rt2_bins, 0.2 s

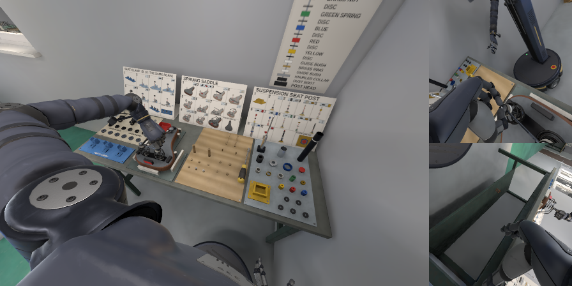R 230 -163 702, 95 -2 -30, -5 97 -22, 96, tips 15 -12 123, 21 106 124, 4 106 125, -13 107 122, -28 104 102. L 343 499 921, 1 -1 -100, 22 98 0, 0, tips 17 -35 106, 20 -55 108, 6 -45 63, -11 -43 56, -22 -42 51. Head 32 49. Camera 118 41 1448, 56 35 -75, 52 -85 0

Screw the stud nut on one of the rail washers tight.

0 128 128 128 128 128 128 0 128 128 128 128 128 128 128 128 128 128 128 128 128 128 128 128 128 128 127 129 124 255 128 128 128 128 128 128 128 128 128 128 128 128 128 128 128 128 128
